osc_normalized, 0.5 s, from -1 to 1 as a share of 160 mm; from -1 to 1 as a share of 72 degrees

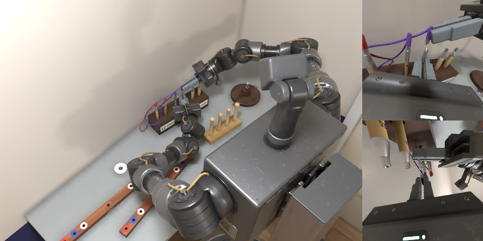R 605 -182 163, 26 88 -41, -96 28 0, 7. L 608 -173 97, 86 -48 -18, -49 -87 0, 7. Base. Camera -201 540 1246, 48 -42 -77, -65 -76 1

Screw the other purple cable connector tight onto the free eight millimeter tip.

[-0.009, -0.011, -0.046, 0.000, 0.000, 0.000, 1.00, 0.000, 0.000, 0.000, 0.000, 0.000, 0.000, 0.92, 0.000, 0.000, 0.000]
